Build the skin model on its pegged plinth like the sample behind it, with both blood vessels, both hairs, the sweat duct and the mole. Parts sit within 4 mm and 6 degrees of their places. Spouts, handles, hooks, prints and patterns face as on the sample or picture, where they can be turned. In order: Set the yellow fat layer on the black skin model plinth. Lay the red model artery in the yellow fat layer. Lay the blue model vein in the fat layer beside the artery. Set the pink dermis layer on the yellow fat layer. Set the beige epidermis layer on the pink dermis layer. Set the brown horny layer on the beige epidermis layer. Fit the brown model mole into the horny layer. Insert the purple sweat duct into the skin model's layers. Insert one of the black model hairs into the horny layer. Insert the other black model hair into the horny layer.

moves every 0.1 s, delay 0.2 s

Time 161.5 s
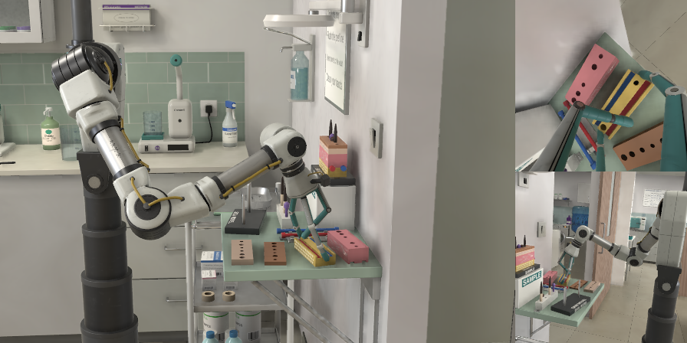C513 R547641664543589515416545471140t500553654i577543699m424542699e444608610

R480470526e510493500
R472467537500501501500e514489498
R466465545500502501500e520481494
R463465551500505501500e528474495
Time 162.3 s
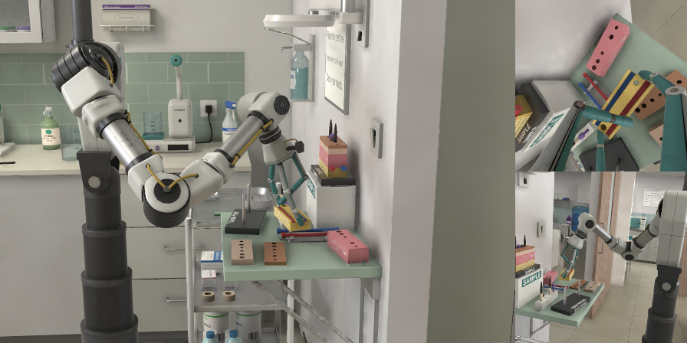C513 R532623684544589512414545476140t500553654i577544699m424542699e454601610

R462476560500517501500e552462537
R462479561500517500500e550461545
R462482561500517500500e548460553
R463486560500515500500e543458556
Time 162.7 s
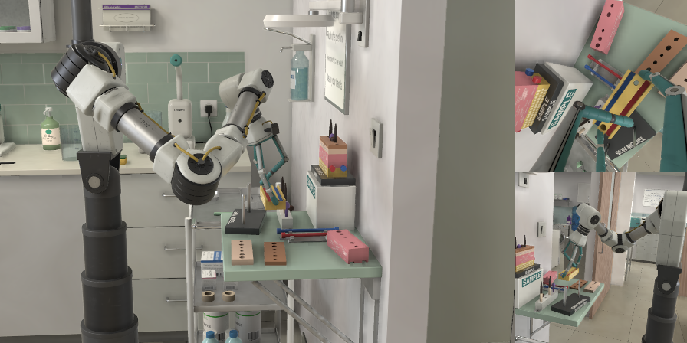C513 R520616702545589504411545491140t500553654i577544699m424542699e469590618

R464490557500513500500e538456555
R470494546500509500500e527464545
R477497534500506500500e518473533
R486499520e508486518
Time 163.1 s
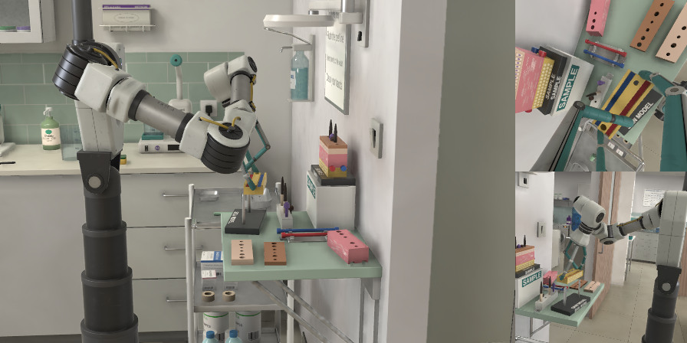C513 R508612720545589497411545505140t500553654i577544699m424542699e484577636

hold
hold
hold
hold
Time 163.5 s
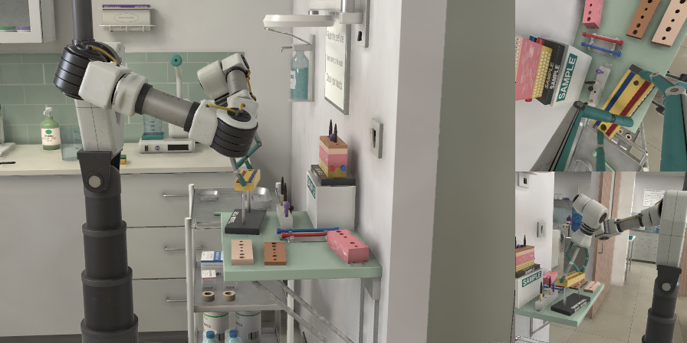C513 R504612726545589495411546509140t500553654i577544699m424542699e488570646

R498501497500499501500e500498493
R497503494500499502500e500496489
R497506493e501493486
R497508495500500502500e501492488
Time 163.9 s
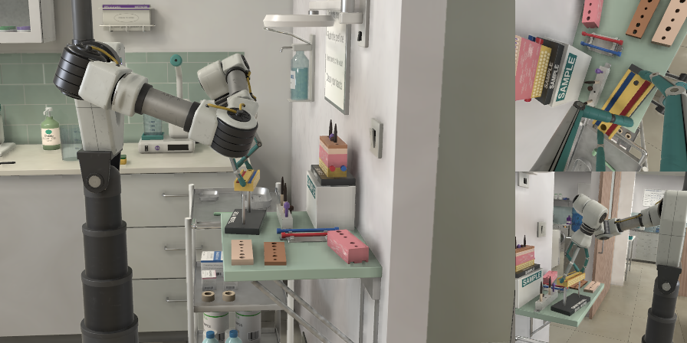C513 R503612726545589495411545509140t500553654i577544699m424542699e488570645

R498509499e502491491
R498509501e502492494
R499510502e502492495
R499513501e502493493
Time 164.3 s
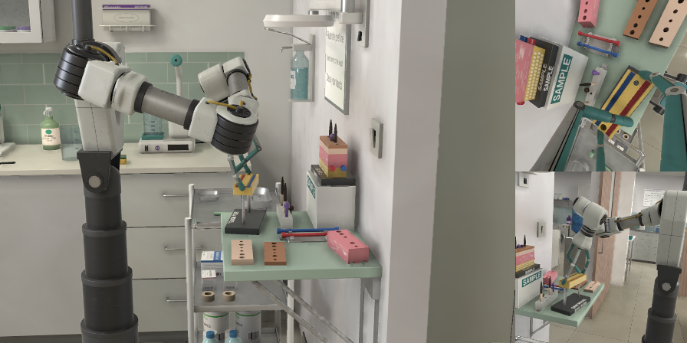C513 R503615724543590495410543508140t500553654i577544699m424542699e488567642

R499520501e502492493
R499527501e502492493
R498533501e502491494
R498535501e501494496
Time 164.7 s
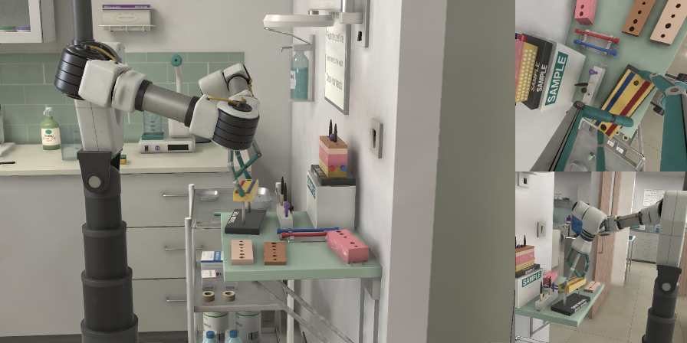C513 R503620724543590495410543508140t500553654i577544699m424542699e489565641

R499532501e500498496
R499528501
R499521501
R498516501
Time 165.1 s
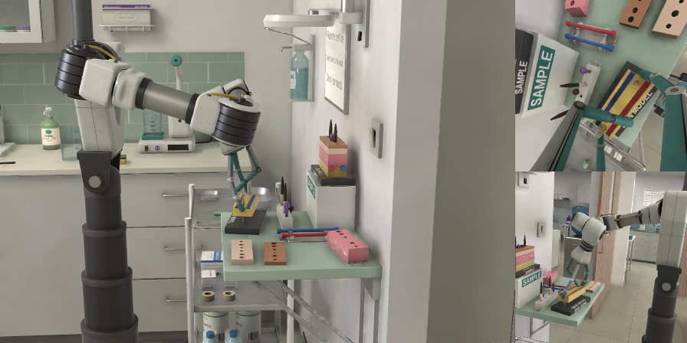C513 R503631724543590495410543508140t500553654i577544699m424542699e490563641

hold
hold
hold
hold
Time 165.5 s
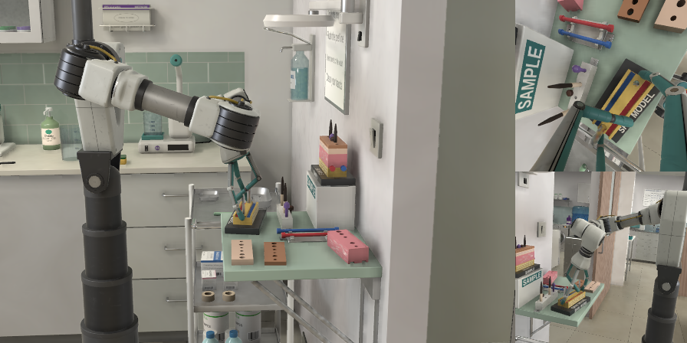C513 R503636724543590495410543508140t500553654i577544699m424542699e489565640

Ri505503500m496502500
Ri512507496m489507496
Ri517509493m484509494
R499500501i515508494m487508495
Ri505503499m495503499
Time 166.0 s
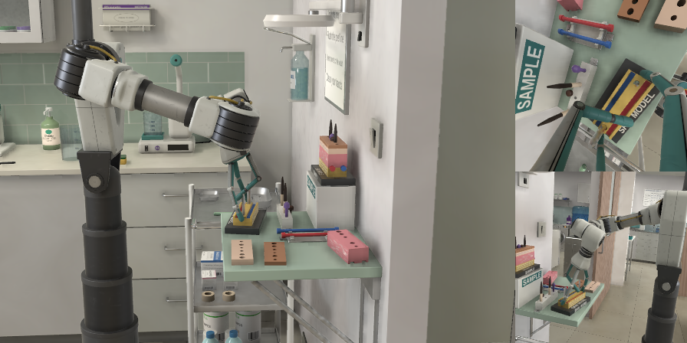C513 R503636724543590495410543508146t500553654i581546698m420545698e489565640

Ri500501501m499501501
Ri500501501m499501501
Ri502502500m498502500
Ri503502500m497503499
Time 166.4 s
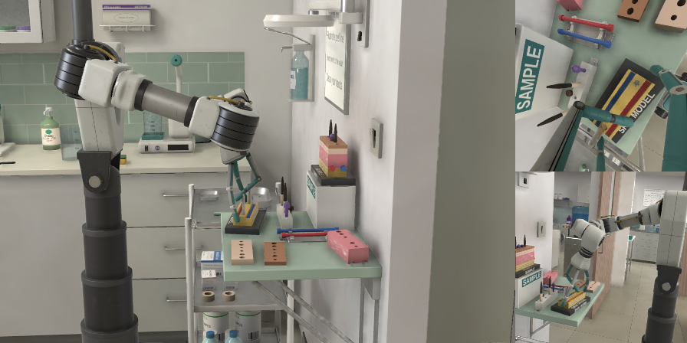C513 R503636724543590495410543508165t500553654i593553694m408552694e489565640

Rm497502499
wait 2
R499491501
R500483501
R508473499
R519469496500499500500
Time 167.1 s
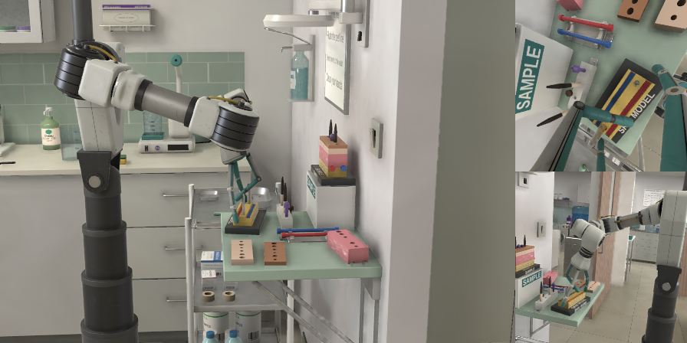C513 R503636724543590495410543508172t500553654i597556694m403555693e489565640

R534473489499493502500
R544482483498485504500
R544491479497474507500
R538498479496465509500
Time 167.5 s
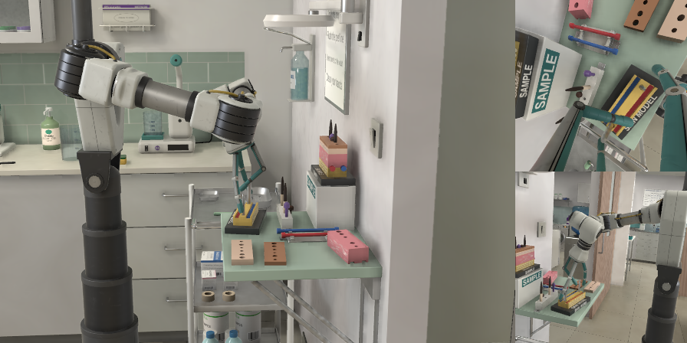C513 R506629723543590496410543508172t500553654i597556694m403555693e490560638

R530500480497458510500
R525502482497455509500
R522503483499454507500
R521504483500453506500
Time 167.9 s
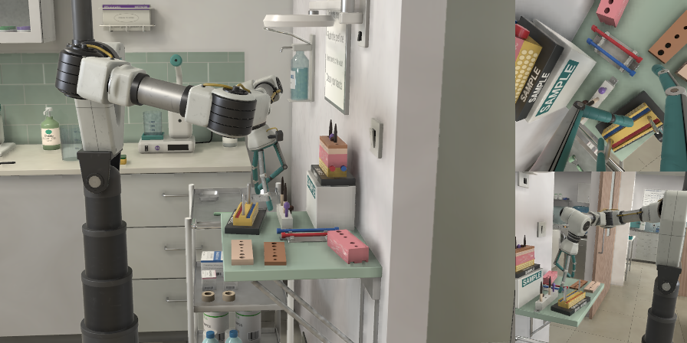C513 R519626717536593503409536481172t500553654i597556694m403555693e488555625

R520505483502453504500
R519506483504453503500
R519507483506453501500
R520509482507453500500
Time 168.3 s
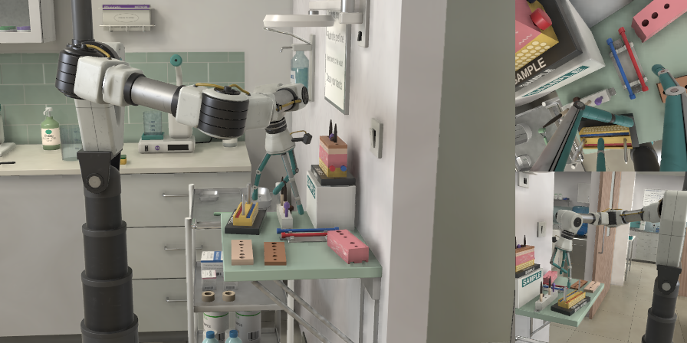C513 R527628712520596518431527433172t500553654i597556694m403555693e484554615

R521511481508454498500
R521513481509456496500
R520513483509463496500
R517513486508472496500
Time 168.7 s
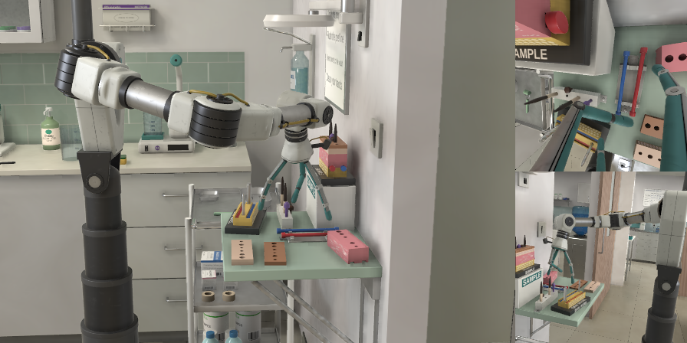C513 R532631707506595531472531409172t500553654i597556694m403555693e480558610

R511508492505483497500
hold
R501500500
R499499501500499499500
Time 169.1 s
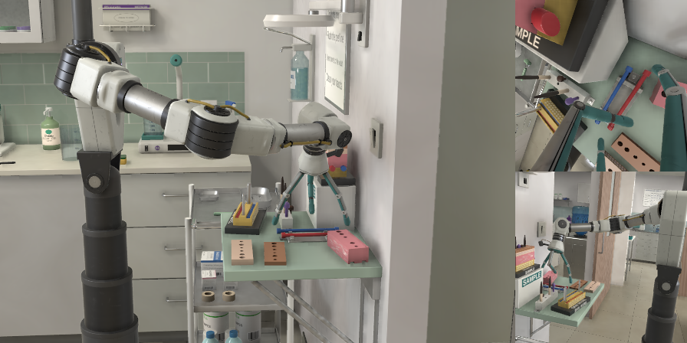C513 R538635703497592540505540409172t500553654i597556694m403555693e479563609

hold
hold
hold
R499504501
R499509501
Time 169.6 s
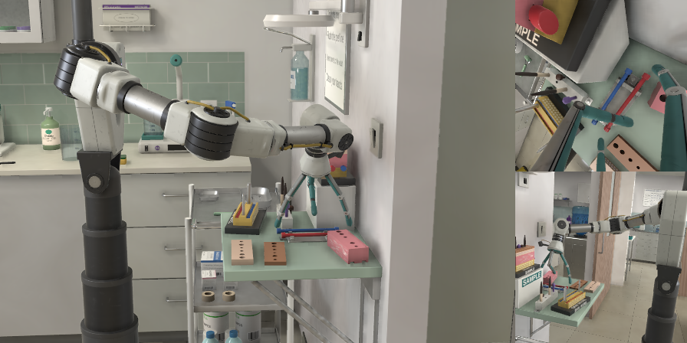C513 R538635702497591541508541409172t500553654i597556694m403555693e479564609

R499514501
R499516501
R499515501
R499511501
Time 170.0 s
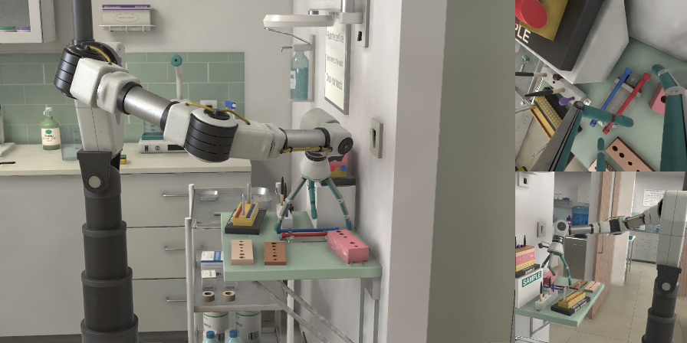C513 R538638702497591541508541409172t500553654i597556694m403555693e478565610

R499507501
hold
hold
hold
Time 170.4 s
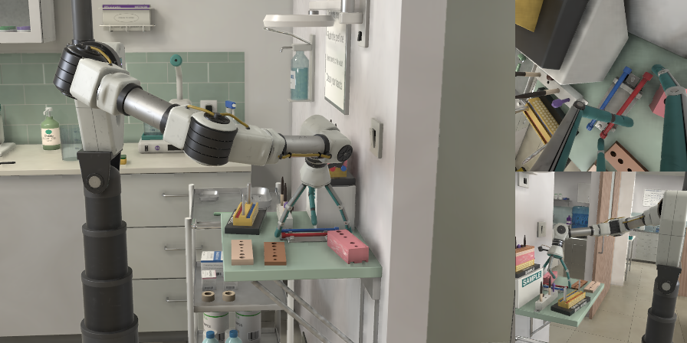C513 R538642702497591541508541409172t500553654i597556694m403555693e478567610

hold
Ri495497503m508496504
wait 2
Rm504498502
Rm506497502
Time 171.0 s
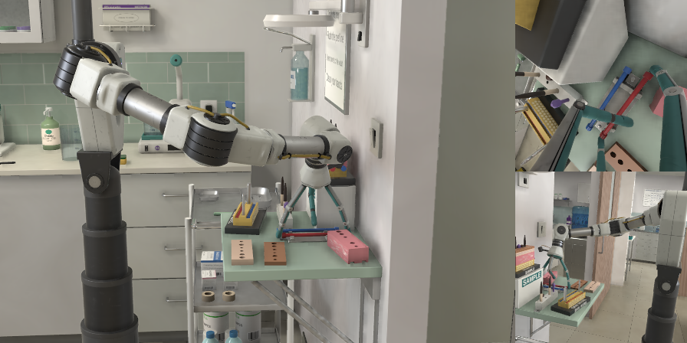C513 R538642702497591541508541409165t500553654i594554696m409553696e478567610

Rm507497503
Rm508497503
Rm506498503
Rm505499502
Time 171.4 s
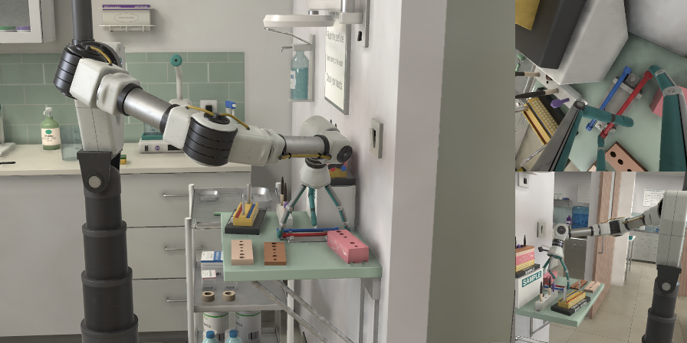C513 R538642702497591541508541409164t500553654i594553696m411551697e478567610

hold
hold
Ri497500501m500501500
hold
hold
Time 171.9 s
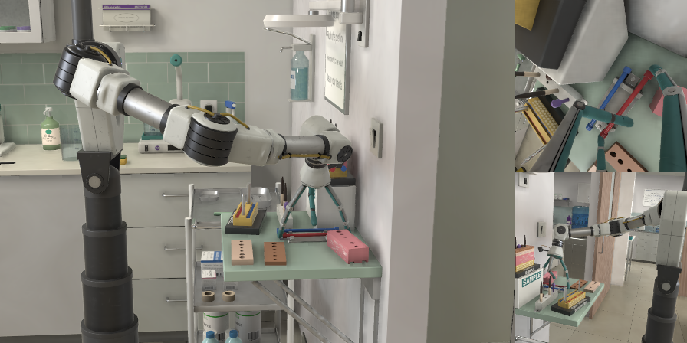C513 R538642702496591540508541409164t500553654i595553695m411551697e478567610

Rm503500501
hold
Ri497500501
hold
hold
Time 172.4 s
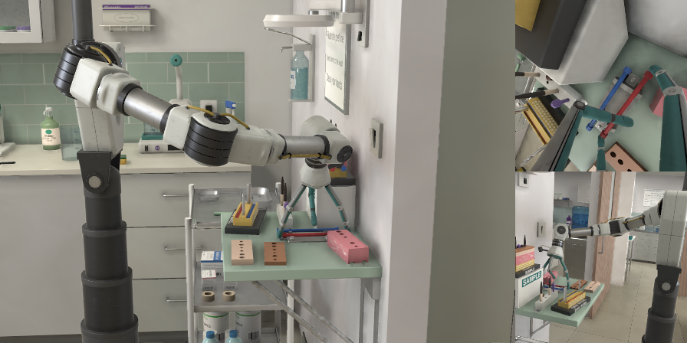C513 R538642702497591541508541409164t500553654i594554695m410552697e478567610

hold
R498491501
R496483502499502500500
R489472507497509501500
R479466513495518503500
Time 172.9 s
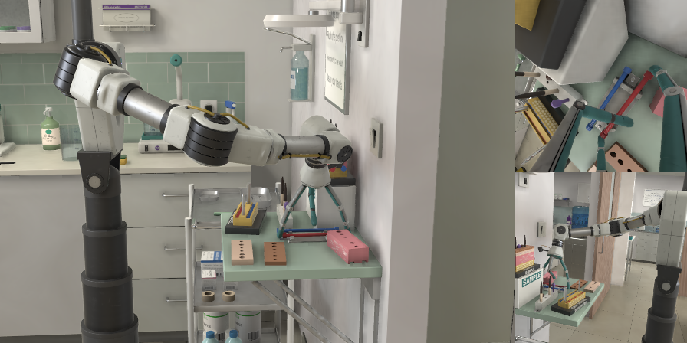C513 R538642702496591541508541409164t500553654i594554695m410552697e478567610

R471464519492529504500
R465466522491537504500
R465469523491543503500
R465472522492545502500
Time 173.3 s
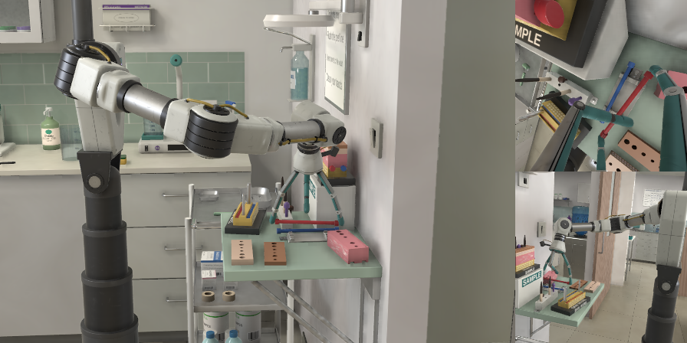C513 R534633705501593537493537407164t500553654i594554695m410552697e479561608

R467475521494546501500e513474513
R468477521495547500500e515478520
R467480521496547498500
R466481522498547497500
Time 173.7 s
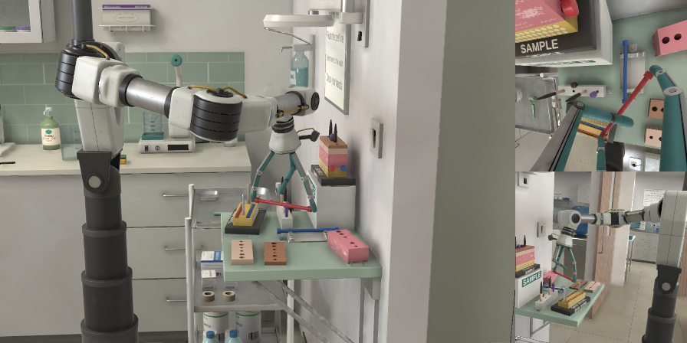C513 R524624710513596525450528418164t500553654i594554695m410552697e482553610

R465482523499547495500
R464484524501547493500
R460489527502546491500
R457496529503544490500
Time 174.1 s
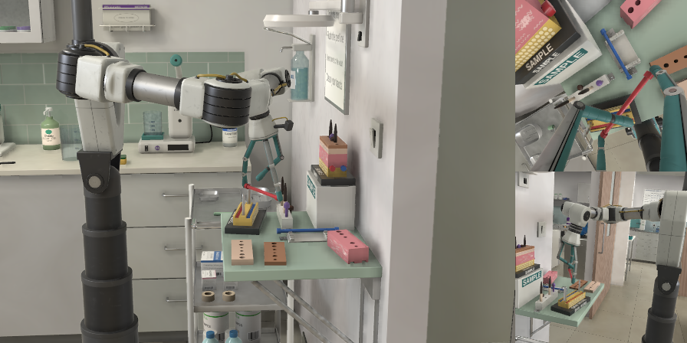C513 R514618716526596512417528452164t500553654i594554695m410552697e487548619

R463513524503536491500
R473528518503526493500
R486535509
R493531504501507499500
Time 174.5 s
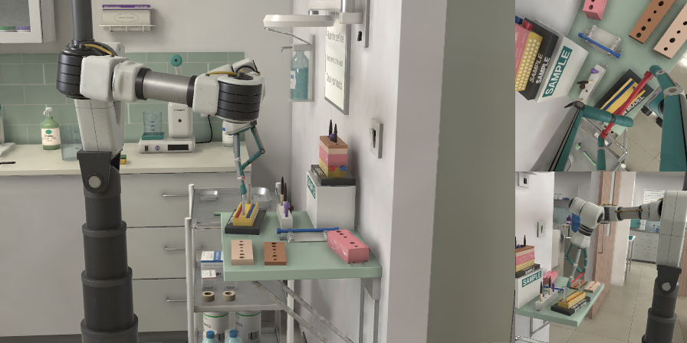C513 R502617723538593499407538496164t500553654i594554695m410552697e492549637

R497519501
hold
R499503501
hold
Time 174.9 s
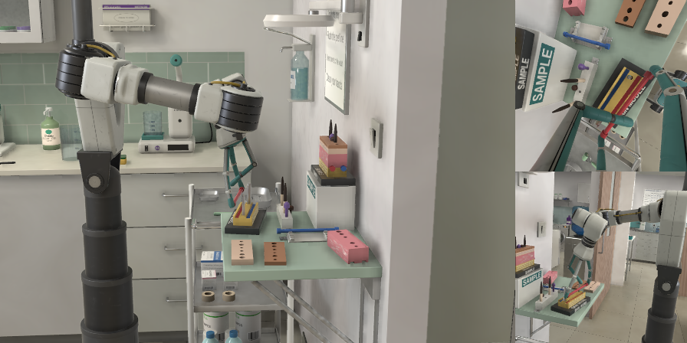C513 R499627725540592496409540509164t500553654i594554695m410552697e492556642

hold
hold
hold
R501502500
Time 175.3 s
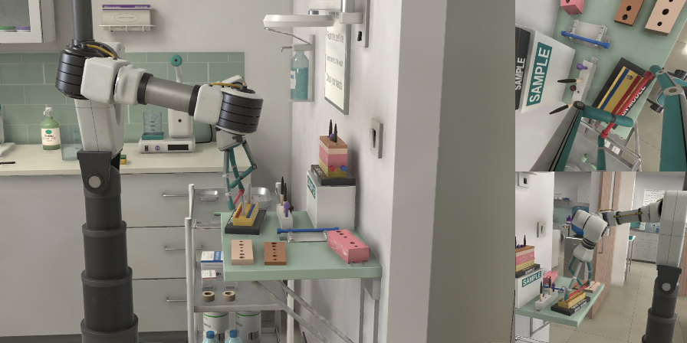C513 R499628725540592496409540509164t500553654i594554695m410552697e492556642

R503505500
R505509500
R505511500500499499500
R504511500
R502511500
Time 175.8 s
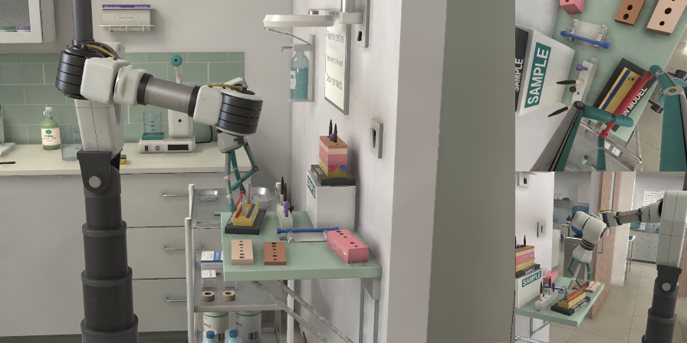C513 R500630724540592496409540509164t500553654i594554695m410552697e491557641

R501510501
R500509501
hold
hold
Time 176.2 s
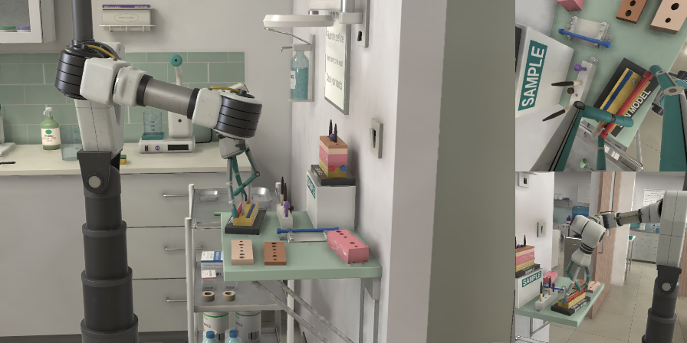C513 R501633724541591496409541509164t500553654i594554695m410552697e491559641

hold
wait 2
Ri502501499m494503497
Ri503502498m493504496
Ri504502498m493504496
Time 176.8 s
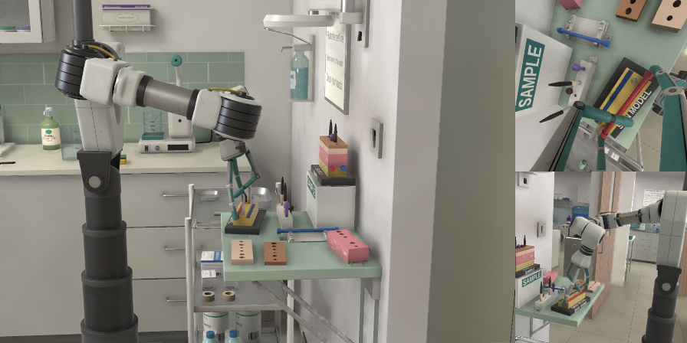C513 R501634724541591496409541509164t500553654i594554695m410552697e491560641

Ri501501499m497502498
Rm499500500
Rm501499501
hold
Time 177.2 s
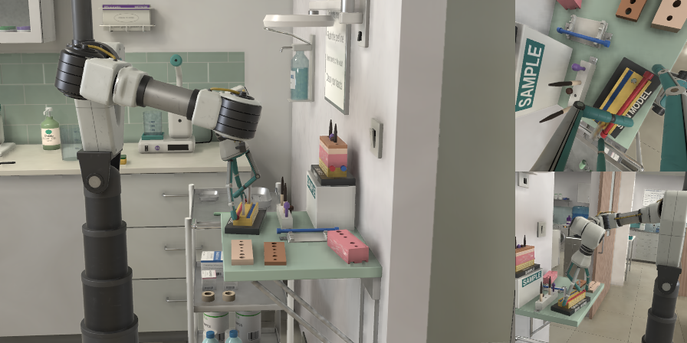C513 R501634724541591496409541509172t500553654i597556694m403556693e491560641

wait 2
R499493501
R499484501
R499471501e504482499
R501460500500498501500
R510456494498489503500
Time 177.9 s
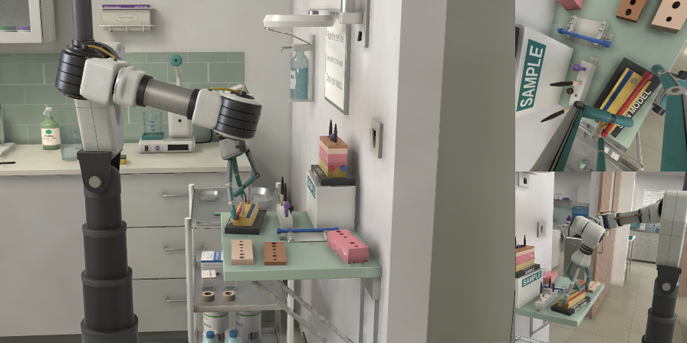C513 R501633724541591496409541509171t500553654i596556694m404555694e491559641

R520459487497477507500
R529471482496466509500
R533484481497460509500
R534495482498457508500
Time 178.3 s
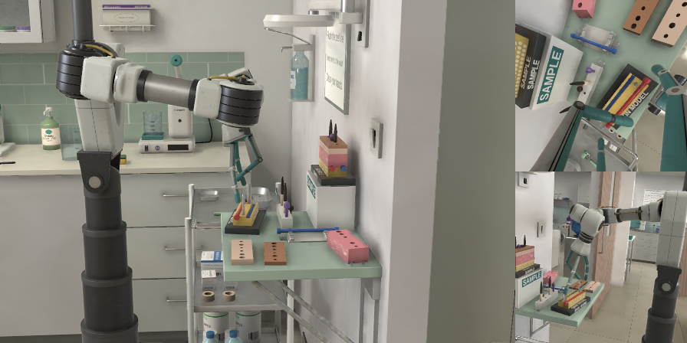C513 R504621723538592498408538499171t500553654i596556694m404555694e492550637

R532502485499456507500
R531506487500455506500
R530509488502455504500
R529512489503455502500
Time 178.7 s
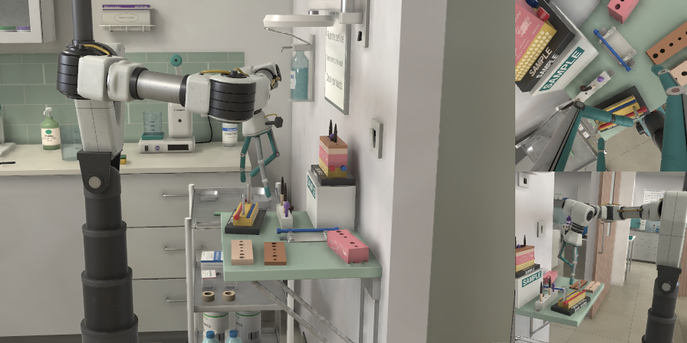C513 R514618718527596510414529457171t500553654i596556694m404555694e488547622

R528515490505455501500
R527517491506454499500
R527521491507455498500
R527525491509456496500
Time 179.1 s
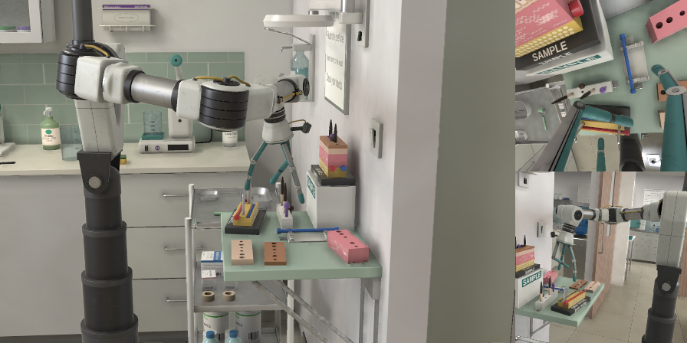C513 R523621715514596523443527422171t500553654i596556694m404555694e485550614

R527530490510458496500
R522529491509466496500
R517524494507475496500
R509515497
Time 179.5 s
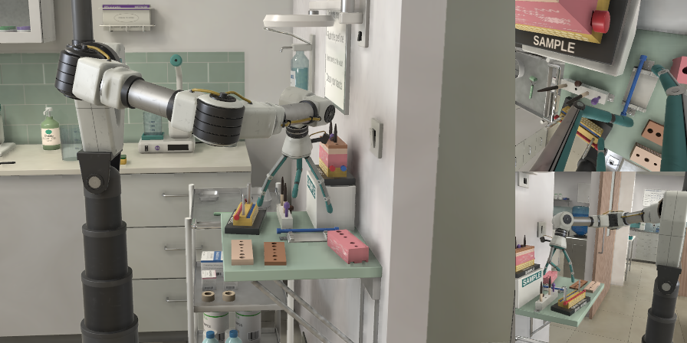C513 R530627713503594533481533408171t500553654i596556694m404555694e482558612

hold
R500502501
hold
hold
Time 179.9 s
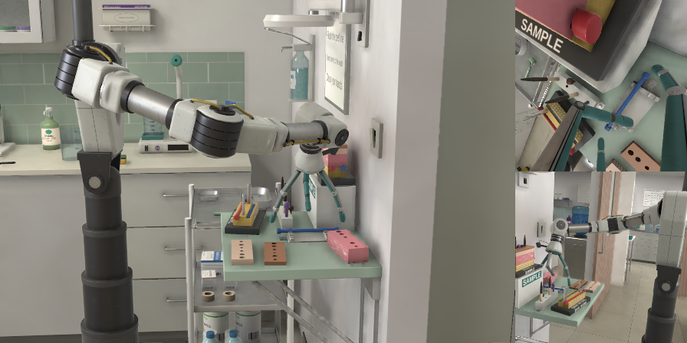C513 R535635711496591540507541409171t500553654i596556694m404555694e481563614

hold
R499503501
R499508501
R499514501
R499516501
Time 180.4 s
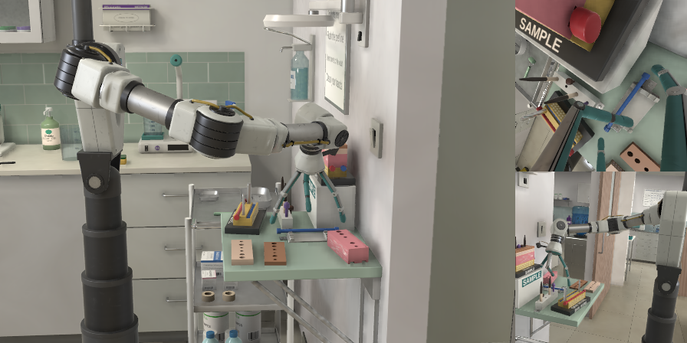C513 R535636711496591541508541409171t500553654i596556694m404555694e481564614

R499515501
R499511501
R499507501
hold
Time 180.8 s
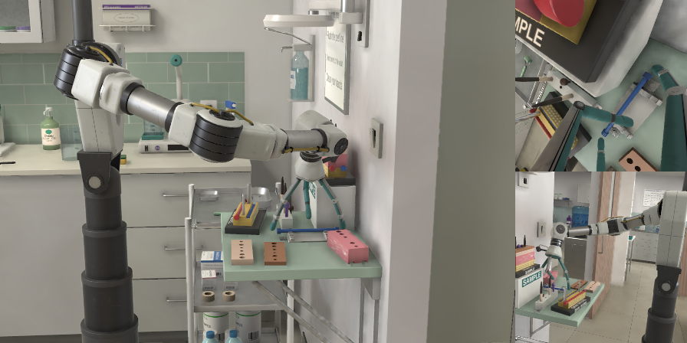C513 R535641711496591541508541409171t500553654i596556694m404555694e481566614

hold
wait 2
Ri494496503m507496503
hold
Ri494496503m506497503
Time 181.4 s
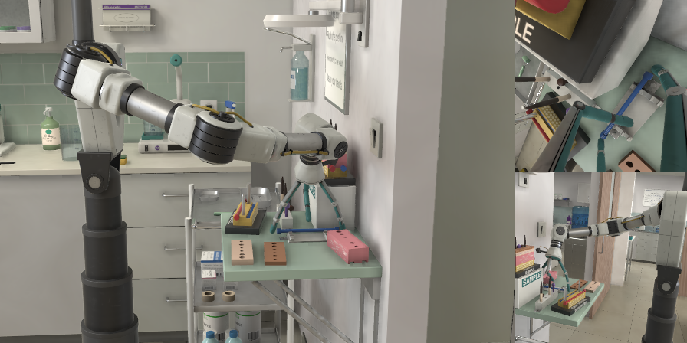C513 R535642711496591541508541409171t500553654i596556694m404555694e480567615

Ri495497502m505498502
Ri492496504m505498503
Ri492497503m507498503
Ri491498503
